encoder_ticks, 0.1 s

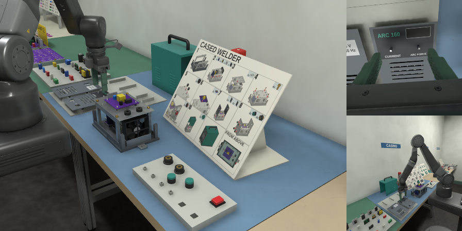R joints -42 46 104 1 31 -138, 410 232 869, 0 0 -100, 0 -100 0, 74. Torso joints 511. Base. Camera -54 -946 1339, 51 74 -44, 82 -57 0
1566,2567,3226,2054,2398,474,74,511,0,0,2048

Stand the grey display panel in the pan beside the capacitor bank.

1567,2574,3228,2054,2390,473,74,511,0,0,2048
